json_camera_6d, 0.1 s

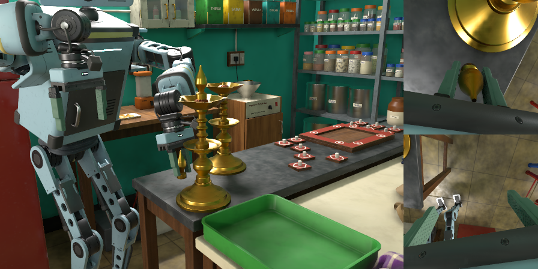R -277 -35 844, 3 96 26, -53 24 -81, 110. L -59 108 1100, 19 98 8, -72 20 -67, 33. Base. Camera 449, -2 -96 -26
{"right": {"position": [-0.277, -0.035, 0.844], "rotation": [0.849, 0.118, -0.516, -0.528, 0.238, -0.815], "gripper": 0.110}, "left": {"position": [-0.059, 0.108, 1.100], "rotation": [0.670, -0.071, -0.739, -0.717, 0.197, -0.669], "gripper": 0.033}, "base": [0.000, 0.000, 0.000]}

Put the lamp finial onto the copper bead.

{"right": {"position": [-0.277, -0.035, 0.845], "rotation": [0.849, 0.118, -0.516, -0.528, 0.238, -0.815], "gripper": 0.110}, "left": {"position": [-0.061, 0.054, 1.093], "rotation": [0.690, -0.067, -0.720, -0.698, 0.200, -0.688], "gripper": 0.023}, "base": [0.000, 0.000, 0.000]}
